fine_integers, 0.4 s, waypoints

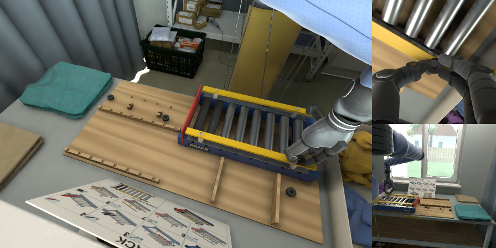R 776 50 134, 1 0 -100, -40 92 0, 16, tips 0 -21 176, 15 17 177, -15 19 178. Base. Camera 1105 -225 653, -57 -14 -81, -24 97 0
77552,5018,13427,-6398,30693,18,1638,0,-2101,17589,1517,1684,17726,-1517,1889,17751,0,0,0

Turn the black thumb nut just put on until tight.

77295,5103,13508,3736,31132,41,172,0,-134,16746,1517,356,17219,-1517,314,17152,-5,41,0
